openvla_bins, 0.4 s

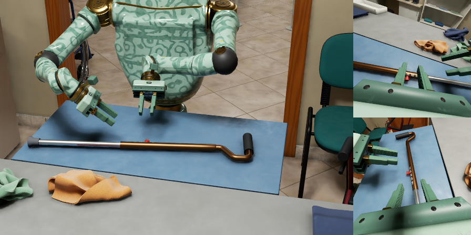R -217 2 1811, 77 58 26, -7 47 -88, 45. L -104 -21 1841, -7 82 -57, -100 -4 8, 28. Base. Camera 1780, -1 -88 -47

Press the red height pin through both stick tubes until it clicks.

done
